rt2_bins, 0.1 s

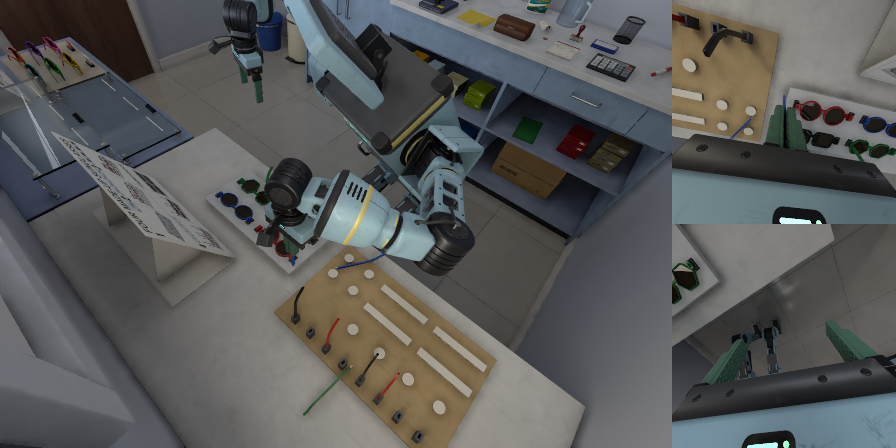R 401 -278 205, 0 0 -100, 0 -100 0, 110. L 540 276 145, 3 2 -100, 29 -96 -1, 4. Base. Camera 702 662 793, -35 -49 -80, -85 52 6

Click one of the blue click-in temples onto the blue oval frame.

0 128 128 128 128 128 128 0 129 108 127 129 130 128 255 128 128 128
